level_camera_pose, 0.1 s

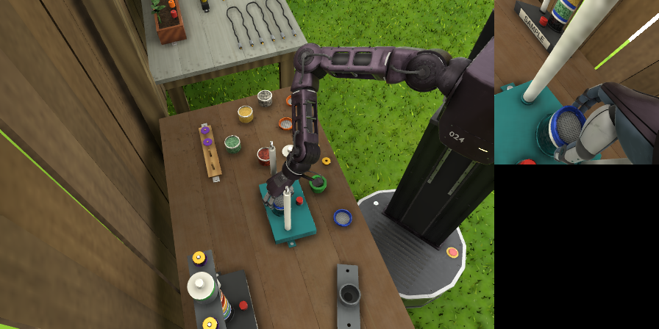R -2 1012 521, 0 100 0, -89 0 -46, 57, tips 12 1 104, 20 71 105, 5 71 105, -9 36 47, -18 35 43. Base. Camera 1099, -9 83 55, 99 10 0
R499753380500600500411500454057t500500500i500500500m500500500r500500500l500500500 B500500500

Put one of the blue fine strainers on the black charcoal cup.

R500749380500600500411500454075t500493500i500511500m500512500r500498505l500499503
